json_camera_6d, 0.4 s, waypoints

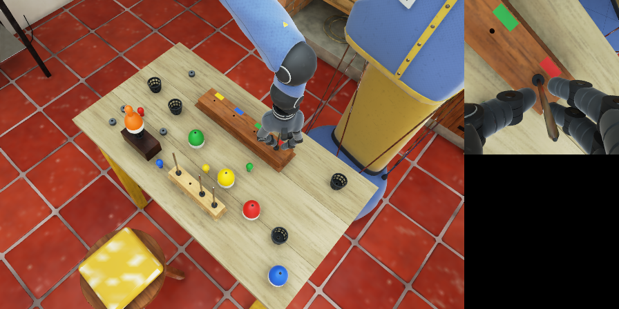R 141 -40 1039, 6 39 92, 100 -6 -4, 10, tips 0 -18 177, 15 16 178, -15 14 178. Base. Camera 992, 2 -47 -88
{"arm": {"position": [0.141, -0.040, 1.039], "rotation": [-0.045, -0.919, 0.391, 0.997, -0.064, -0.036], "gripper": 0.010, "thumb": [0.000, -0.018, 0.177], "index": [0.015, 0.016, 0.178], "middle": [-0.015, 0.014, 0.178]}, "base": [0.000, 0.000, 0.000]}

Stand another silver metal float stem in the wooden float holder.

{"arm": {"position": [0.141, -0.047, 1.025], "rotation": [-0.045, -0.919, 0.391, 0.997, -0.064, -0.036], "gripper": 0.013, "thumb": [0.000, -0.018, 0.177], "index": [0.015, 0.017, 0.178], "middle": [-0.015, 0.017, 0.178]}, "base": [0.000, 0.000, 0.000]}
